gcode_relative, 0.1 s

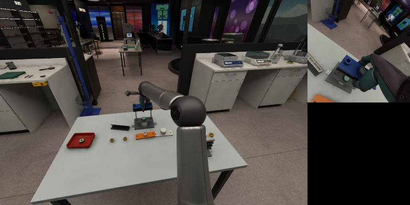R 731 21 169, 0 0 -100, 99 -11 0, 40, tips 15 20 124, 23 75 126, 6 75 125, -10 42 56, -22 41 51. Base. Camera 30 130 672, 81 -22 -54, -26 -97 0

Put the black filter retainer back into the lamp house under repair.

G91 G1 X0.1 Y0.1 Z-0.5 A0.0 B0.0 C0.0 S25.5
